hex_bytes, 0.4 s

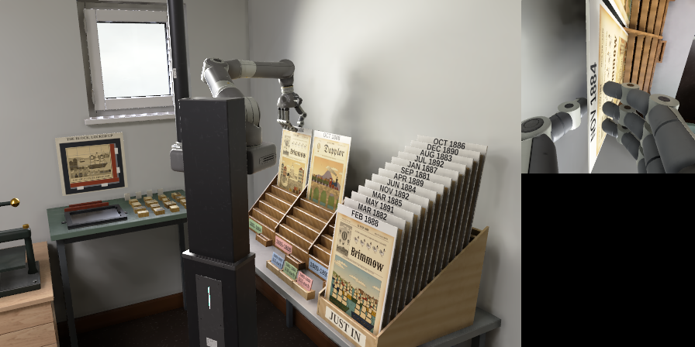R 149 296 2203, 13 99 6, -88 14 -45, 18, tips 0 -39 176, 30 2 172, 0 2 172, -30 2 172. Base. Camera 820, -1 23 97, 100 3 0

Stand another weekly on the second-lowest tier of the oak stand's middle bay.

82D7AD701800800800E32800800800800800800800800800800800800800800800
